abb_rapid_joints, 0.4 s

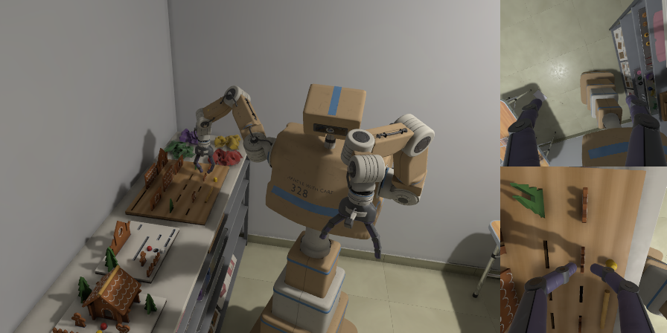R joints 60 142 -116 89 -44 24 -66, -160 -660 69, 0 0 -100, -31 95 0, 20, tips 0 -19 146, 0 18 147. L joints 155 -2 -146 73 -67 76 -125, 398 187 400, 0 0 -100, 0 -100 0, 126, tips 0 75 146, 0 -74 147. Torso joints 538. Base. Camera 1212 296 1094, -76 -39 -51, -47 88 3
T_ROB_R: MoveAbsJ [60.4,142.0,-116.2,89.3,-44.1,24.0,-66.2], vmax, fine, tool0;
T_ROB_R: g_MoveTo 20.2;
T_ROB_R: Set_thumb [0.0,-18.8,146.4];
T_ROB_R: Set_index [0.0,18.0,147.0];
T_ROB_L: MoveAbsJ [155.0,-1.8,-145.9,72.8,-67.1,76.3,-124.6], vmax, fine, tool0;
T_ROB_L: g_MoveTo 126.1;
T_ROB_L: Set_thumb [0.0,74.6,146.0];
T_ROB_L: Set_index [0.0,-74.1,146.5];
Set_torso [538.3];
Set_base [0.0,0.0,0.0];

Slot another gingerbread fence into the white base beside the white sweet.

T_ROB_R: MoveAbsJ [62.2,140.7,-118.1,88.2,-43.3,22.8,-66.2], vmax, fine, tool0;
T_ROB_R: g_MoveTo 20.1;
T_ROB_R: Set_index [0.0,17.8,146.2];
T_ROB_L: MoveAbsJ [155.0,-1.9,-145.9,72.8,-67.1,76.3,-124.5], vmax, fine, tool0;
